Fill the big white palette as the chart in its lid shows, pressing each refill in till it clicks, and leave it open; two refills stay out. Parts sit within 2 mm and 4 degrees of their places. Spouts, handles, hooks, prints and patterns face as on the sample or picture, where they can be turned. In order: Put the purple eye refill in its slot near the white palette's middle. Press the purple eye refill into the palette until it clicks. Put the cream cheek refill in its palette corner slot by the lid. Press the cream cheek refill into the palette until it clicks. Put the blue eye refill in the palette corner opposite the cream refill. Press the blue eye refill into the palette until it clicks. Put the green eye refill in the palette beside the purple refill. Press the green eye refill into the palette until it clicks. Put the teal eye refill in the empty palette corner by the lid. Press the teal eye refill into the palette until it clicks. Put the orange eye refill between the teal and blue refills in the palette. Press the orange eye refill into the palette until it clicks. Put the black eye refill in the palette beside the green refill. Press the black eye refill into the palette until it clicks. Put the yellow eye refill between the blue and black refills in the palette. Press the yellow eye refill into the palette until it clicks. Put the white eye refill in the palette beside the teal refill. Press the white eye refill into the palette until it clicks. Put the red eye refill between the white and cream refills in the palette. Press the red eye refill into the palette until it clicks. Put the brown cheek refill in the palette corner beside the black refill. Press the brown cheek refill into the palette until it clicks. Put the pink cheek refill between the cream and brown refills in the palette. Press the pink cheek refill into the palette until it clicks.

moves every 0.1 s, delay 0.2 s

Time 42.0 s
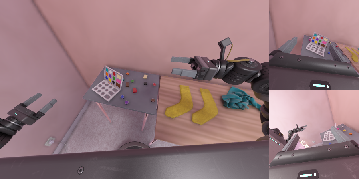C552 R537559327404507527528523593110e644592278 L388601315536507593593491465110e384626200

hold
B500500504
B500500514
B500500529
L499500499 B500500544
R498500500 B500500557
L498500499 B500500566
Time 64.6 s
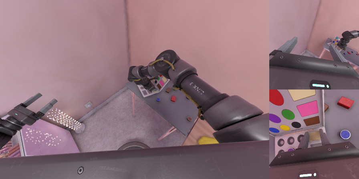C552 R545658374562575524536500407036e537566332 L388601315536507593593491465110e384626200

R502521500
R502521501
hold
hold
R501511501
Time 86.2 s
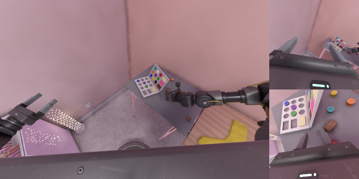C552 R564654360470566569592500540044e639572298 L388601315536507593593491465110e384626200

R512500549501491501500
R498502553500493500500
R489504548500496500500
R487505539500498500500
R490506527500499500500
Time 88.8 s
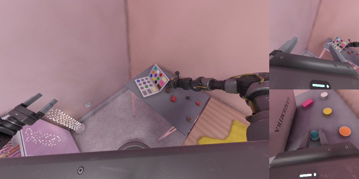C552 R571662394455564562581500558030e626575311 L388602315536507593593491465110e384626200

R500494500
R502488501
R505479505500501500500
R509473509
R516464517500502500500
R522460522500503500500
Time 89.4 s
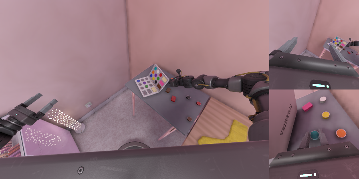C552 R573654396456564563582500557030e629570310 L388601315536507593593491465110e384626200

R522456527500505500500
R516456526500507500500e499473504
R500455521500510500500e496472506
R482456514500514500500
R466463505501516500500
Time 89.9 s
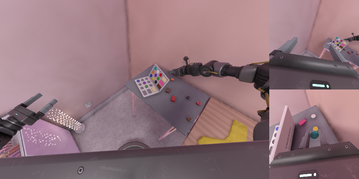C552 R581632408462564567587501548030e629558311 L388601315536507593593491465110e384626200

R457470499501516500500
R452479494501517500500
R450485493501517500500
R449493493501518500500e452491532
R450501494500519500500
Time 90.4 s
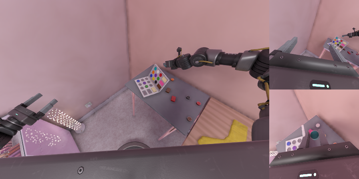C552 R560618408483562576598500521030e619550319 L388602315536507593593491465110e384626200

R454514495500519499500
R459527497500519499500
R467539500499518500500
R474546503499517500500
R482551504499515500500
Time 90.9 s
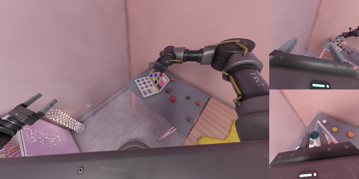C552 R537627406509562578599500489030e587557334 L388602315536507593593491465110e384626200

R486552504499514500500
R491548503499511501500
R494539503499508501500
R498527503500505500500
R499517502500503500500
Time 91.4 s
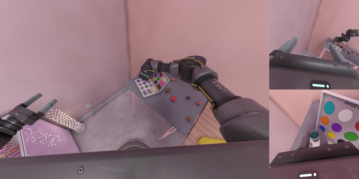C552 R531649408524564573595500468030e567572335 L388602315536507593593491465110e384626200

R500508500
R500503500
hold
hold
hold
R500505500
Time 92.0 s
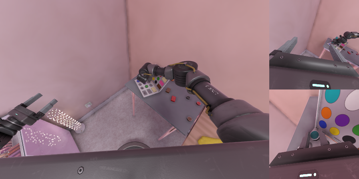C552 R530655408527564572594500465030e561578333 L388602315536507593593491465110e384626200

R500509501
R500510500
R500508500
R501507499
R501506500500500500510
R500504500500500500505
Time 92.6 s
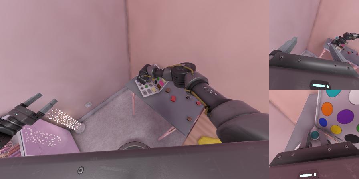C552 R530659409527564572594500465030e560581333 L388602315536507593593491465110e384626200

hold
hold
hold
hold
R501500500
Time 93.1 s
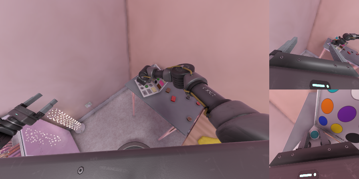C552 R530661409527564572594500465035e559581333 L388602315536507593593491465110e384626200

R500495500
R500489500
R500488500
R501492500500500500483
R500498500
hold
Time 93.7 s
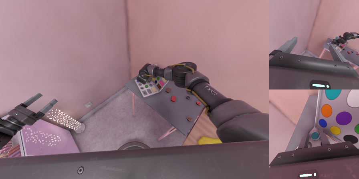C552 R530657408527564572594500465035e561579333 L388602315536507593593491465110e384626200

R500502500
R500503500
R500505499
R500507500
R500514501
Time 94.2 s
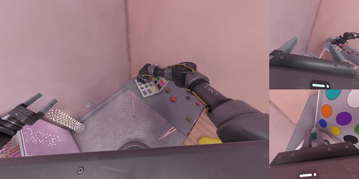C552 R530658409527564572594500465018e560580333 L388602315536507593593491465110e384626200

R501519502
R501521499
hold
hold
hold
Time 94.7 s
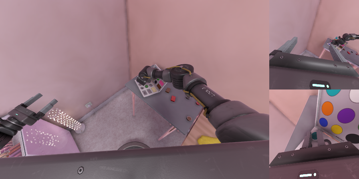C552 R530659411528561574593501464018e559582334 L388602315536506593593491465110e384626202

R501511499e498498501
R500502499e500494502
R500495501
R502487501497499501526
R503475499499498501500
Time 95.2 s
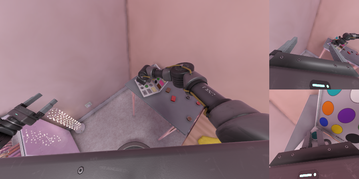C552 R529659409527563573594500465018e559580333 L388601315536507593593491465110e384626200

R505466497499496501500
R508458496498494501500
R512452496497492501500
R516449496497490500500
R521451496497489500500
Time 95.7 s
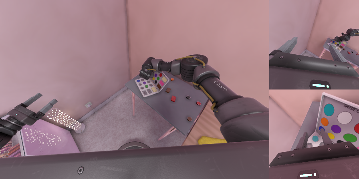C552 R533641408520566573596500473044e572567335 L388602315536507593593491465110e384626200

R529456498497490501500
R537464502496491501500e550470489
R545477506497493500500e547477486
R551488508498495500500
R552502507499497500500
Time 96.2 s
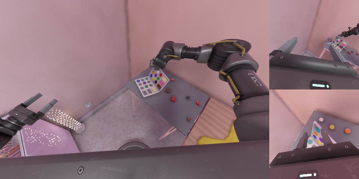C552 R546622407508569571599500488044e591554333 L388601315536507593593491465110e384626200

R552511506499498500500
R548524503
R544531501499499501500
R539537498
R536541496500500500500
